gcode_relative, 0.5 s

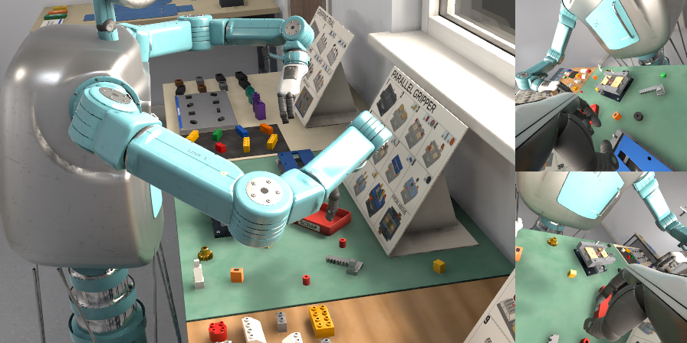R 474 -143 99, -2 4 -100, -46 89 5, 18, tips 16 22 124, 16 65 125, 6 44 74. L 484 233 147, 0 -1 -100, 34 94 -1, 16, tips 18 -25 107, 17 -68 108, 6 -44 74. Base. Camera 198 -1359 773, 11 90 -42, 99 -15 -6

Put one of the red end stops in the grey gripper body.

T1 G91 G1 X32.9 Y6.1 Z-28.8 A0.8 B0.4 C10.1 S14.2
T1 M100 (thumb) -0.3 2.1 -0.3
T1 M100 (index) -0.8 -0.4 -0.2
T2 G91 G1 X4.4 Y5.7 Z-11.6 A0.3 B0.2 C-0.1 S15.4
